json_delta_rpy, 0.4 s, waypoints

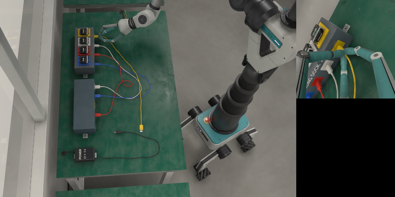R 497 -657 32, 69 -43 -58, -53 24 -81, 1, tips 0 -9 196, 6 -3 201, -6 -1 201. Base. Camera 941 397 1544, -28 -35 -89, -85 52 6

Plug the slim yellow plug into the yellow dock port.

{"arm": {"position": {"x": -2.0, "y": 0.7, "z": -0.6}, "rotation": {"roll": -0.1, "pitch": 0.1, "yaw": 0.0}, "grip": 0.11, "thumb": {"thumb_x": 0.0, "thumb_y": 4.3, "thumb_z": -0.8}, "index": {"index_x": -21.9, "index_y": -7.8, "index_z": -11.1}, "middle": {"middle_x": 21.9, "middle_y": -7.8, "middle_z": -11.0}}, "base": {"forward": 0.2, "left": 0.0, "turn_left": 0.0}}
